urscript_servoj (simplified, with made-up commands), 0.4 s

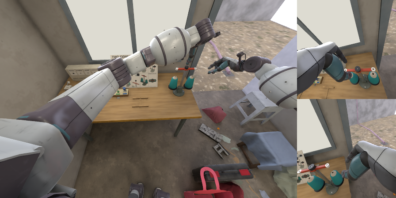R joints 66 53 -58 80 83 -38 40, 851 -300 280, 12 66 -74, 98 -17 0, 20, tips 21 30 153, 23 86 154, 8 54 93. L joints 80 7 -65 77 27 -101 90, 828 -99 347, 9 -11 -99, -82 -57 -1, 23, tips 21 -28 153, 22 -89 154, 9 -54 93. Torso joints 558. Base. Camera 117 14 752, 61 13 -78, 20 -98 0
right: servoj([1.1560, 0.9228, -1.0151, 1.4029, 1.4524, -0.6689, 0.7038])
right: rq_move(212)
right: set_thumb([0.021, 0.030, 0.153])
right: set_index([0.023, 0.086, 0.154])
right: set_middle([0.008, 0.054, 0.093])
left: servoj([1.4038, 0.1268, -1.1284, 1.3448, 0.4658, -1.7550, 1.5723])
left: rq_move(205)
left: set_thumb([0.021, -0.028, 0.153])
left: set_index([0.022, -0.089, 0.154])
left: set_middle([0.009, -0.054, 0.093])
set_torso([0.558])
set_base([0.000, 0.000, 0.0000])

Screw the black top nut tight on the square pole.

right: servoj([1.1587, 0.9240, -1.0141, 1.4051, 1.4511, -0.6700, 0.7054])
right: rq_move(211)
right: set_thumb([0.022, 0.030, 0.153])
right: set_middle([0.008, 0.055, 0.092])
left: servoj([1.2781, 0.3319, -1.0288, 1.6841, 0.4422, -1.6784, 1.7062])
left: set_thumb([0.022, -0.027, 0.153])
left: set_index([0.023, -0.089, 0.154])
left: set_middle([0.008, -0.054, 0.092])
set_base([0.000, 0.000, 0.0003])
